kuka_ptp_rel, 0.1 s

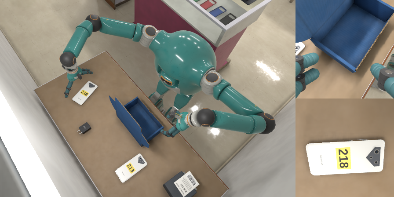R joints 116 79 -78 85 103 -95 -158, 559 -337 87, 0 0 -100, -98 -18 0, 126, tips 0 -102 126, 12 103 128, -12 100 130. L joints 109 104 -55 123 -54 70 -105, 427 210 196, 24 -51 -83, -91 -42 0, 68, tips 0 43 146, 12 -42 147, -12 -42 147. Torso joints 391. Base. Camera 786 335 1134, -37 -27 -89, -68 73 6

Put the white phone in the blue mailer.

R: PTP_REL {A1 -0.18, A2 -0.08, A3 -0.01, A4 0.14, A5 -0.07, A6 0.21, A7 0.16}
R: SET_thumb({thumb_x 0.0, thumb_y 2.6, thumb_z 2.6})
R: SET_index({index_x 0.0, index_y -3.4, index_z 2.4})
R: SET_middle({middle_x 0.0, middle_y -3.3, middle_z 2.7})
L: GRIP(68.2)
